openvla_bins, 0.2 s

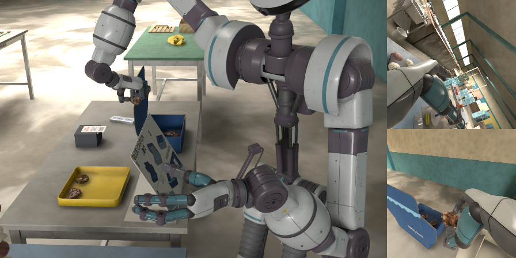R -251 -126 1929, 4 62 78, 97 -20 11, 26, tips 24 27 134, 24 92 138, 9 56 80. L -82 122 974, -94 -22 26, 33 -44 83, 119, tips 21 13 152, 30 -130 154, 6 -130 154. Base. Camera 942, -1 -92 -39

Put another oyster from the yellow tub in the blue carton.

151 114 155 132 113 111 23 128 128 128 128 128 128 128 128 128 128 128 128 128 128 128 255 128 128 128 128 128 128 128 128 128 128 128 128
